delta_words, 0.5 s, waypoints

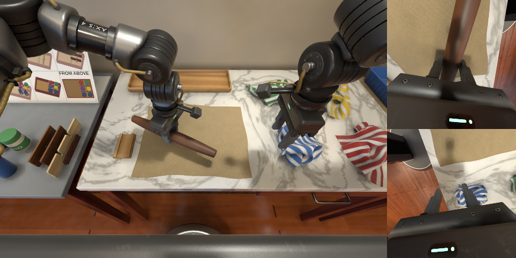R 225 381 254, 0 100 0, 1 0 100, 49. L -74 491 329, 0 100 0, -45 0 -89, 38. Base. Head 0 54. Camera 1393, 0 81 58, 100 0 0

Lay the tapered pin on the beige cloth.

R up 1 L right 53 down 3 near 1 ccw 19 close 6 B500500500 E501500
